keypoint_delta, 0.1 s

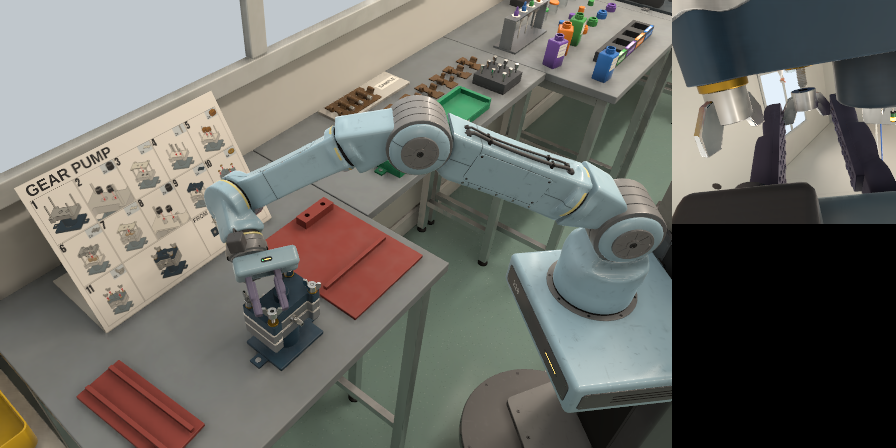R -118 733 594, 28 43 -86, 95 1 32, 30. Base. Camera 884, 0 68 73, 100 0 0

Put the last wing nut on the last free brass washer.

R500505500528500510472499491 B500500500
